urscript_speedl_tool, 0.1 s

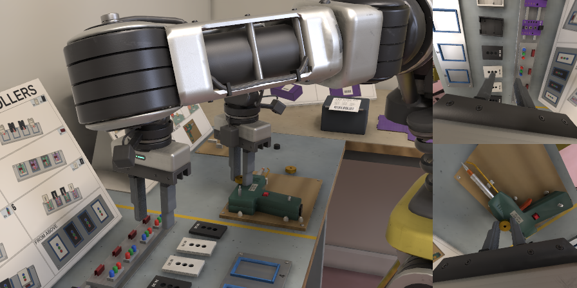R 48 440 954, 0 100 0, 68 -1 -73, 23. L -98 393 712, 0 100 0, -87 0 50, 41. Base. Camera 495, 0 36 93, 100 1 0

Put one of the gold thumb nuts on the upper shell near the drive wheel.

speedl(in_tool([0.000, 0.000, -0.009, -0.03, 0.00, 1.99]), a=5) # right
rq_move(225) # right
speedl(in_tool([0.000, 0.000, 0.000, 0.00, 0.00, 0.00]), a=5) # left
rq_move(160) # left
set_base([0.000, 0.000, 0.00])
